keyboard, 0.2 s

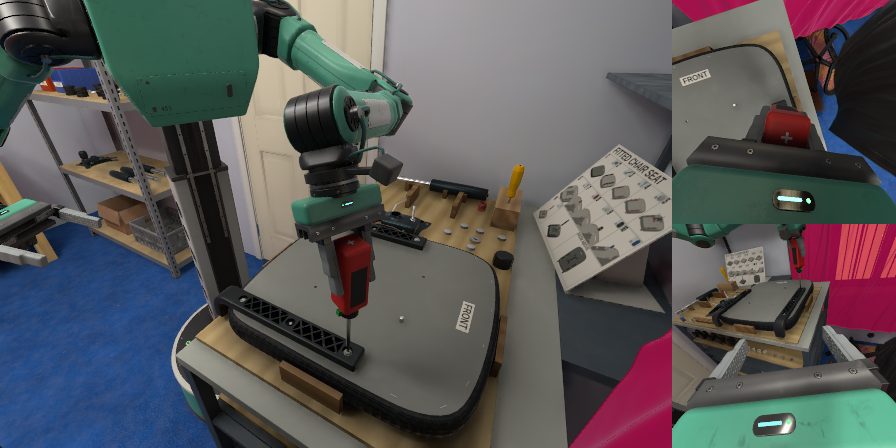R -487 295 454, 96 26 -7, -8 1 -100, 110. L 19 274 317, 18 94 -29, -85 0 -52, 42. Base. Camera 523, -1 51 86, 100 1 0

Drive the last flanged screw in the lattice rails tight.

L> r1 w1 x10
